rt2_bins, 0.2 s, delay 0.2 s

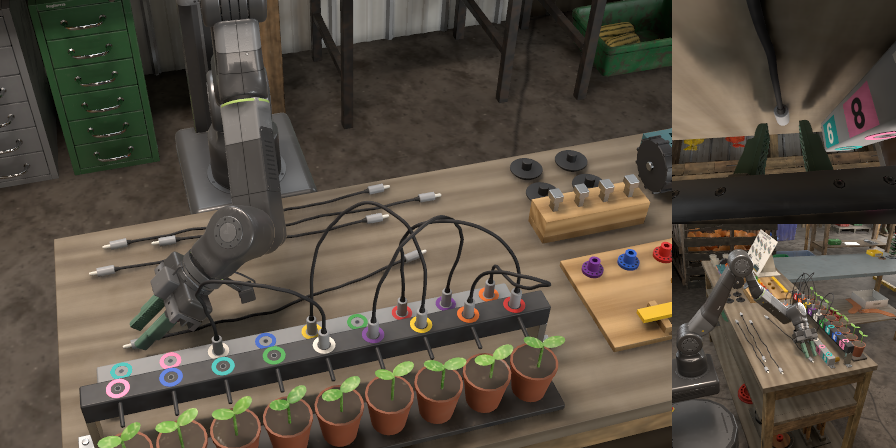R 583 -247 31, 7 -74 -67, 100 9 0, 30. Base. Camera 1504 -178 1056, -71 18 -68, 26 97 -1

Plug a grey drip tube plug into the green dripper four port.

0 128 128 126 128 128 128 185 128 128 128
